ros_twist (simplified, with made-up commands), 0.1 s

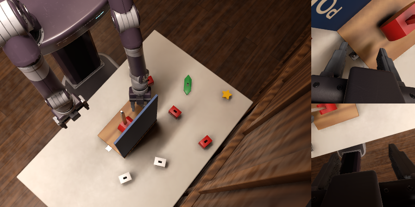R 359 -247 356, 0 0 -100, 0 -100 0, 94. L 441 -3 87, 27 -26 -93, -68 -73 0, 58. Base. Camera 775 -249 1487, -21 21 -96, 69 72 1

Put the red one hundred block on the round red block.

right_twist: {linear: {x: 0.000, y: 0.000, z: 0.000}, angular: {x: 0.00, y: 0.00, z: 0.00}}
right_gripper: {position: 0.094}
left_twist: {linear: {x: -0.002, y: 0.066, z: -0.040}, angular: {x: 0.21, y: 0.19, z: 0.54}}
left_gripper: {position: 0.058}
cmd_vel: {linear: {x: 0.000, y: 0.000}, angular: {z: 0.00}}
